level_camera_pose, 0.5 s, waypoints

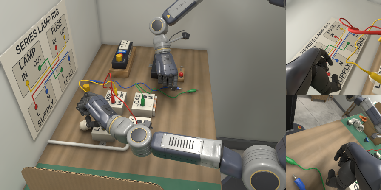R 103 629 823, 3 100 0, 22 -1 -98, 16, tips 17 25 107, 17 68 108, 6 44 74, -10 40 66, -21 39 59. L -194 556 597, -79 52 31, 24 74 -63, 15, tips 17 -26 106, 18 -68 108, 6 -43 74, -10 -40 66, -21 -39 59. Base. Camera 698, -1 63 77, 100 1 0
R526657456503600500522499402016t500500500i500500500m500500500r500500500l500500500 L452639399421552531524574437015t500500500i500500500m500500500r500500500l500500500 B500500500

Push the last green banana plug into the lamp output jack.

R538662465548587511524500403016r500501500l500500499 L451639399420551531523574438015
